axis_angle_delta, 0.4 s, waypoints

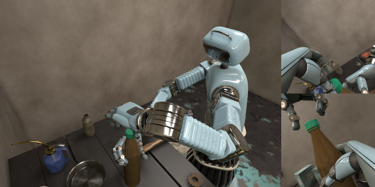R 436 516 162, -54 77 -33, 74 63 24, 67, tips 16 48 128, 25 132 127, 7 132 128, -12 133 123, -27 131 107. L 452 510 309, 2 -9 -100, -79 61 -7, 53, tips 16 -54 128, 25 -124 127, 6 -124 128, -11 -124 122, -28 -128 106. Camera 322 907 730, 20 -80 -56, -97 -24 1

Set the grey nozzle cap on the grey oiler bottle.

right position: 0.0 0.0 0.0; rotation: -0.04 -0.95 -0.31 0.1; gripper: 9.6; thumb: 0.0 -1.4 -0.2; index: 0.0 1.3 0.0; middle: 0.0 1.3 0.0; ring: 0.0 1.3 -0.1; little: 0.0 1.3 0.1
left position: 0.0 0.0 2.3; rotation: 0.63 -0.68 0.38 0.1; gripper: 5.2; thumb: 0.0 -0.1 0.0; index: 0.0 0.1 0.0; middle: 0.0 0.0 0.0; ring: 0.0 -0.1 0.0; little: 0.0 0.1 0.0
